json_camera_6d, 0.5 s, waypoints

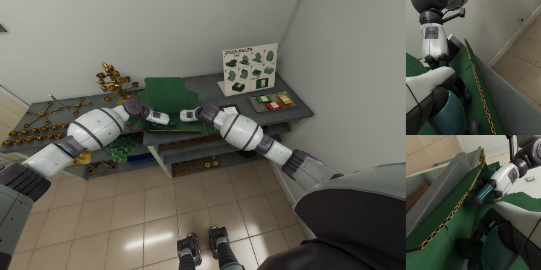R -86 -120 871, -1 -16 99, -100 -6 -2, 0, tips 23 47 132, 29 65 136, 9 55 79. L -237 -52 869, 0 33 94, -100 9 -3, 27, tips 23 -25 133, 25 -91 135, 9 -54 93. Base. Camera 694, 0 -56 -83
{"right": {"position": [-0.086, -0.120, 0.871], "rotation": [-0.061, 0.985, 0.159, -0.998, -0.059, -0.020], "gripper": 0.000, "thumb": [0.023, 0.047, 0.132], "index": [0.029, 0.065, 0.136], "middle": [0.009, 0.055, 0.079]}, "left": {"position": [-0.237, -0.052, 0.869], "rotation": [0.096, 0.939, -0.329, -0.995, 0.092, -0.028], "gripper": 0.027, "thumb": [0.023, -0.025, 0.133], "index": [0.025, -0.091, 0.135], "middle": [0.009, -0.054, 0.093]}, "base": [0.000, 0.000, 0.000]}

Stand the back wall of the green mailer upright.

{"right": {"position": [-0.087, -0.107, 0.884], "rotation": [-0.052, 0.982, 0.180, -0.999, -0.049, -0.021], "gripper": 0.000, "thumb": [0.026, 0.063, 0.124], "index": [0.031, 0.048, 0.124], "middle": [0.009, 0.055, 0.079]}, "left": {"position": [-0.238, -0.044, 0.882], "rotation": [0.088, 0.941, -0.327, -0.996, 0.082, -0.032], "gripper": 0.035, "thumb": [0.024, -0.022, 0.136], "index": [0.023, -0.096, 0.138], "middle": [0.009, -0.054, 0.093]}, "base": [0.000, 0.000, 0.001]}
